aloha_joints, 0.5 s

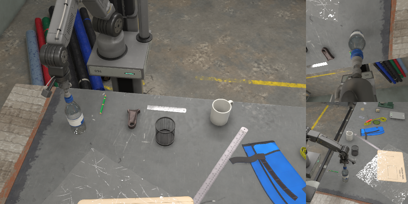R joints 19 20 16 93 -6 68 -2, 537 -51 225, 0 0 -100, 0 -100 0, 40. Torso joints 493. Base. Camera 1271 387 1104, -64 -9 -76, -13 99 -2
[0.324, 0.345, 0.271, 1.626, -0.097, 1.185, -0.031, 1.00, 0.493, 0.000, 0.000, 0.000]

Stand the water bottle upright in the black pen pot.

[0.323, 0.357, 0.268, 1.646, -0.101, 1.153, -0.029, 0.00, 0.493, 0.000, 0.000, 0.000]
